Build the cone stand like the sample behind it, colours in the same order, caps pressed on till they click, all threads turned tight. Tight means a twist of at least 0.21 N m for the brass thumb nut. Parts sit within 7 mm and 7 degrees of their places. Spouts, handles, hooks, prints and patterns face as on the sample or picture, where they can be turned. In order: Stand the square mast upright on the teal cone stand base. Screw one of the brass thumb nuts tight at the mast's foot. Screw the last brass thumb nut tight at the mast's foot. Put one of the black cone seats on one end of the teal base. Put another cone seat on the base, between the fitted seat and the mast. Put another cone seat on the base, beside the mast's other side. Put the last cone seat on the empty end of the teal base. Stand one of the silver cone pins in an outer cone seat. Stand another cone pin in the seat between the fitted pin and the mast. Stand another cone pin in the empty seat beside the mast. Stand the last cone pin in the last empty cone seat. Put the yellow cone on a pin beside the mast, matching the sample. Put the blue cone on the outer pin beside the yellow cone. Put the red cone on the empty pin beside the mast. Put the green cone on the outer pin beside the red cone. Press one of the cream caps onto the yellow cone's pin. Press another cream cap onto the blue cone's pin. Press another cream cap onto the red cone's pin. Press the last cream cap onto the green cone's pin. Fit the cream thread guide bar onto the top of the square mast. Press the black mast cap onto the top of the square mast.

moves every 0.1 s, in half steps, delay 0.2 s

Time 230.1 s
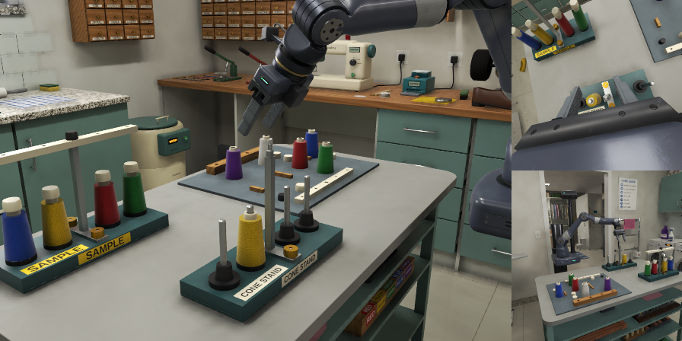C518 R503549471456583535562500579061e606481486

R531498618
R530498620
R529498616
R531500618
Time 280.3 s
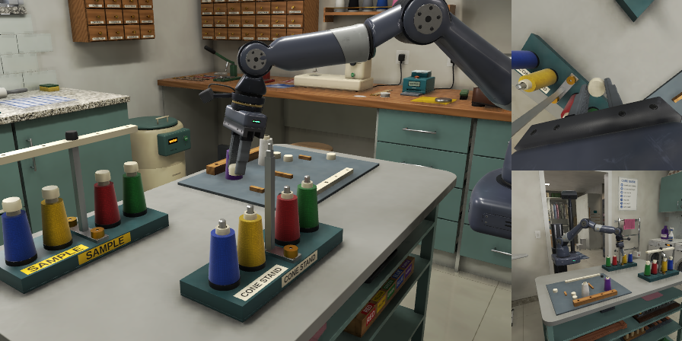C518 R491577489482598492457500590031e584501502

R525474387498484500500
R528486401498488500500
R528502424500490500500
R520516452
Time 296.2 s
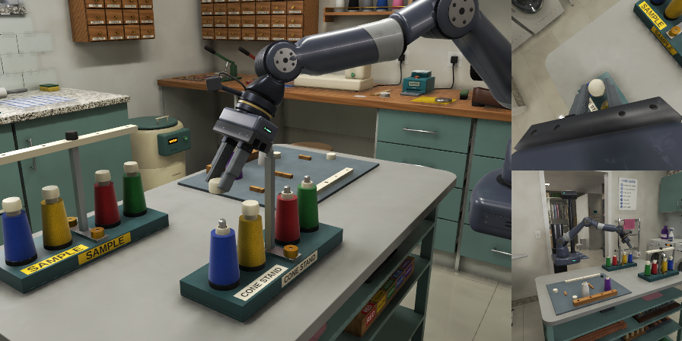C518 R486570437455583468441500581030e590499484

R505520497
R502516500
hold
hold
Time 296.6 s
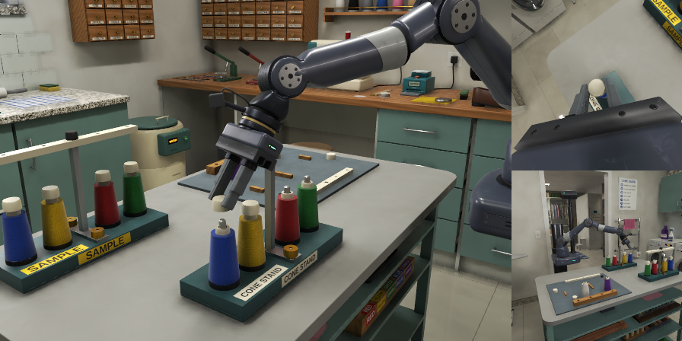C518 R487574434455583467441500581030e589500482

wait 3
R502498501
hold
R503498503
hold
hold
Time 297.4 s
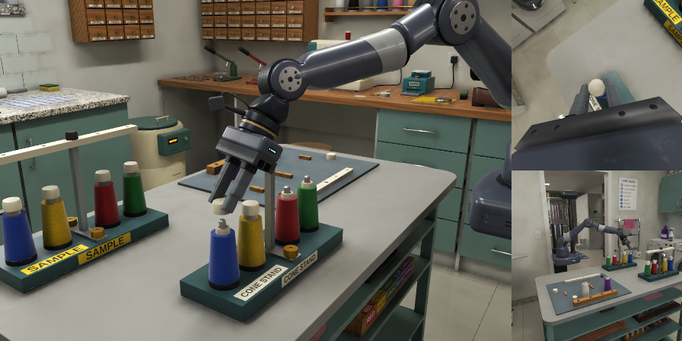C518 R487575434455583468441500581030e589501482

R502498501
hold
R502500501
R502506501
R502514501
R502516501
R502516501
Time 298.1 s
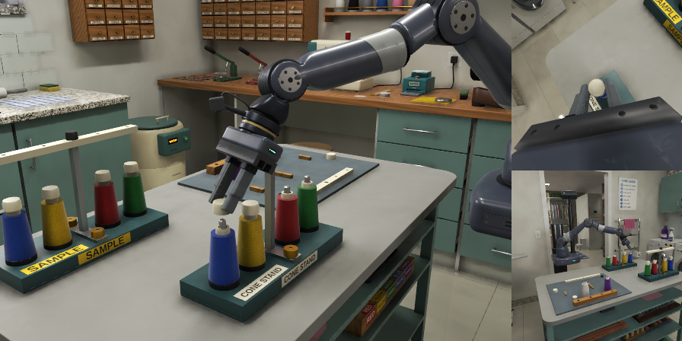C518 R487576435455583468441500581030e589501482

R502514501
R502514500
R502514500
R502512501
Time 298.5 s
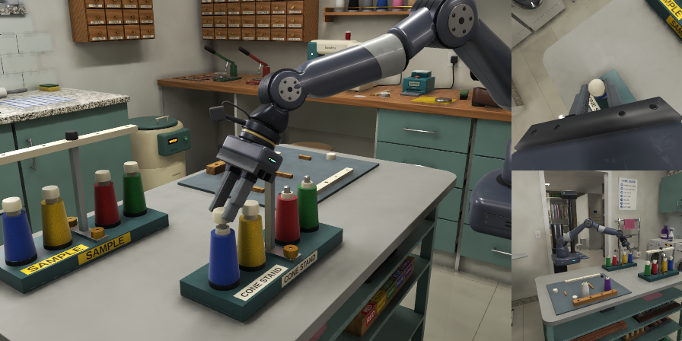C518 R487580435455583467441500581030e588502482

R502506501
hold
hold
R502506500
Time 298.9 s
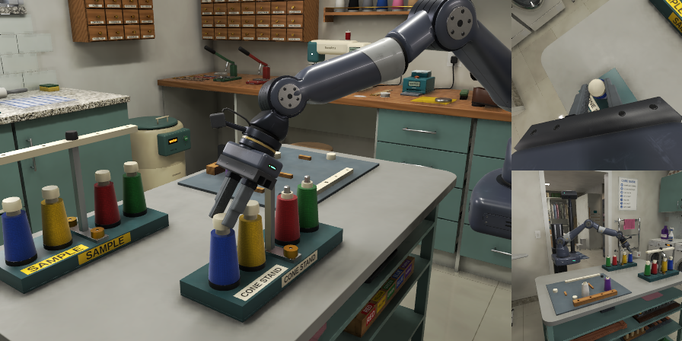C518 R487582435455583467441500581030e588503482

R500512500
R500516500500500500500
R500520500
R500526500
R500528500
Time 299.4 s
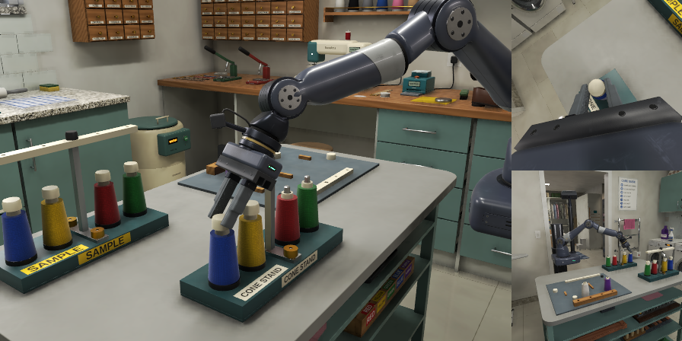C518 R486582434454582467441500581030e587504482

hold
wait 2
R505520503
R507510504
R507504504
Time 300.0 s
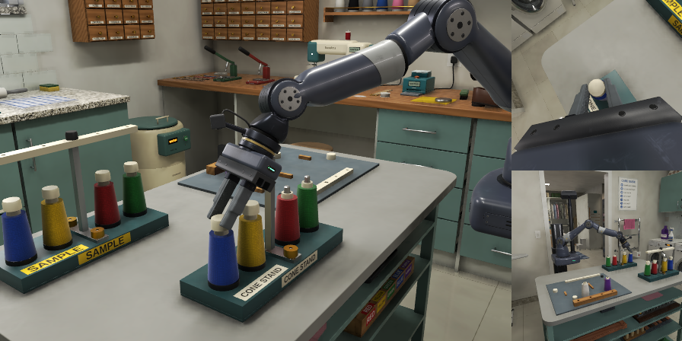C518 R486582434454582466441500581030e587504482

R507500504
hold
hold
R505500503
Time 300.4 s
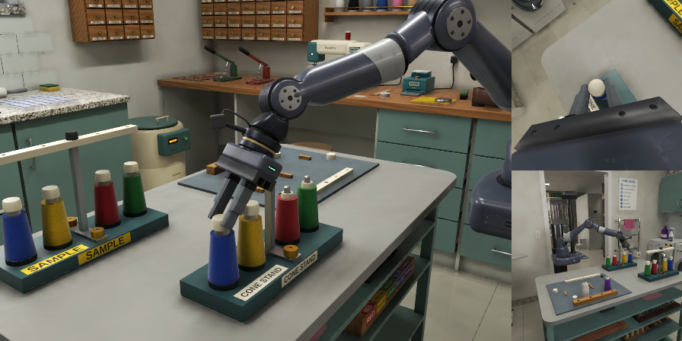C518 R487582434454582467441500581030e588503482

hold
R505500503501500498512
hold
hold
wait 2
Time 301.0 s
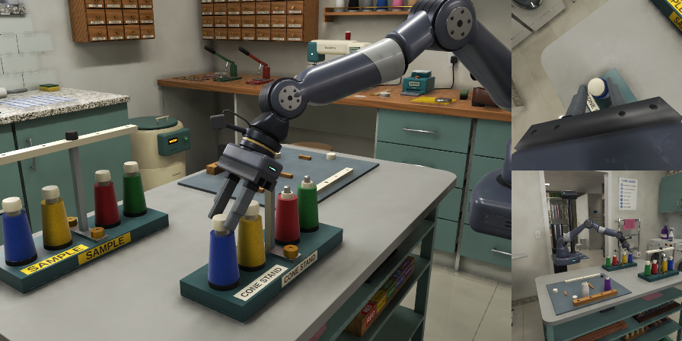C518 R487583435455583467441500581042e588503482

hold
R502488501
R501478504
R499470506
R500470510500500500506
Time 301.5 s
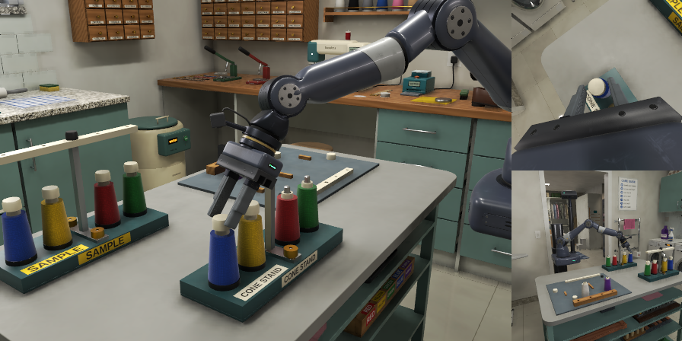C518 R487581435455583467441500581042e588503482

R497468515
R497468523500502500500
R495468540
R491470560500502500500
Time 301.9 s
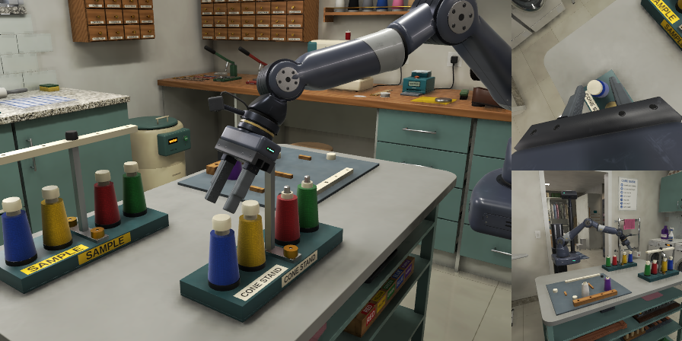C518 R486575437455583467441500581048e589501483

R487472587501504498500
R489478605501506498500
R491486619502506500500
R493492621502506500500
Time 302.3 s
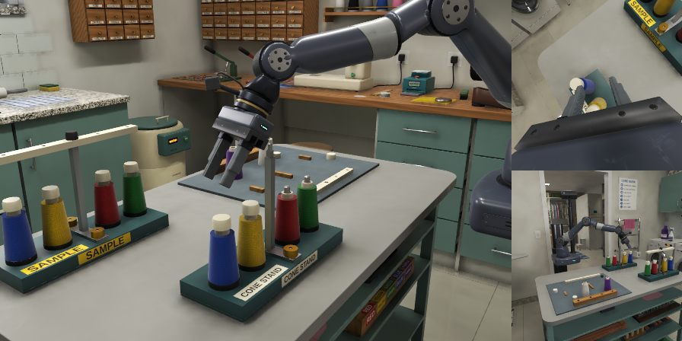C518 R484569453455584469443500582048e589497490

R496496624501506498500
R500498623501506498500
R504498622501508498500
R506498624501508498500
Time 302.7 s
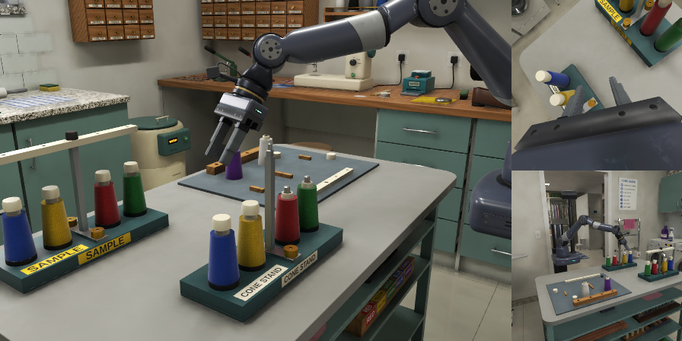C518 R482567480455585472447500585048e590493502

R510500623501508498500
R514500624501508498500
R518498623501510498500
R522496620501510498500
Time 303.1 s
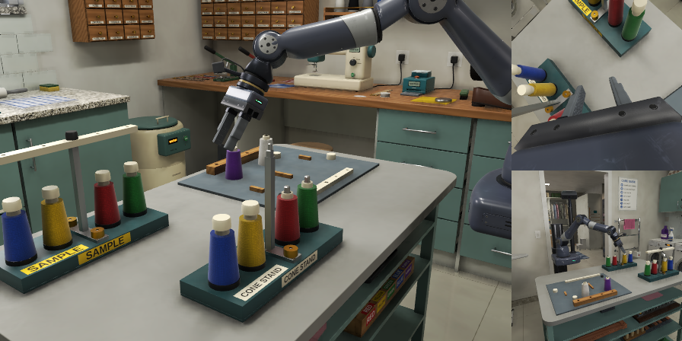C518 R484568507455586475452500588048e591492514

R526498621503508497500
R530500622503510497500
R536500621501510498500
R540498618501510498500
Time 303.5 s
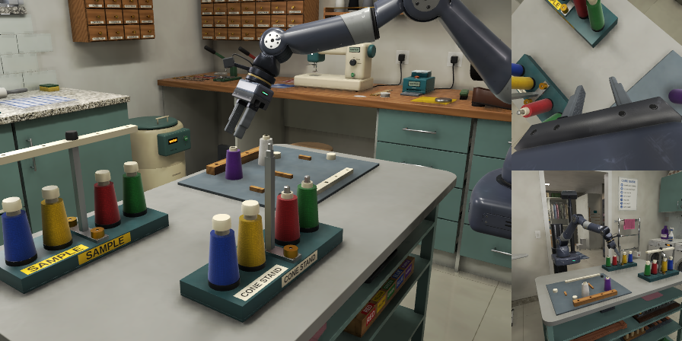C518 R489568534455587479458500591048e593491525

R544498617501510498500
R549498614501508498500
R552498611501508498500
R556498610501510498500
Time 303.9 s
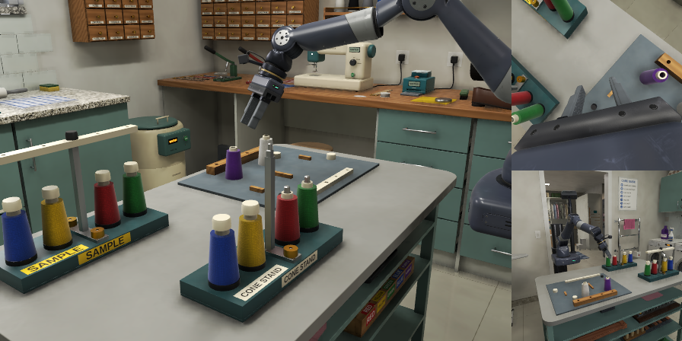C518 R499568563456588484466500594048e598490539

R560498607501510496500
R564498608501510496500
R567500604501508498500
R571500601501508498500
